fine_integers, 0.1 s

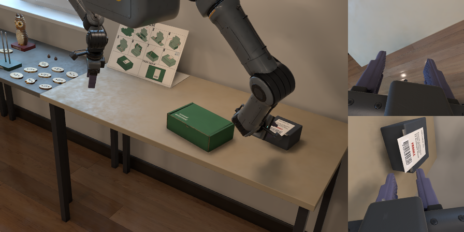R 436 -312 119, 83 7 -55, 55 3 83, 34. L 111 404 159, 0 26 -96, -50 -84 -23, 64. Base. Camera -845 -1037 973, 62 60 -50, 72 -70 5
43629,-31224,11897,15815,16960,9177,3393,11115,40448,15895,-27840,7460,954,6403,0,0,0

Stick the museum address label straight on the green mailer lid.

44768,-30332,9762,14326,15414,10605,3393,11118,40488,15905,-27842,7460,953,6403,-23,7,0
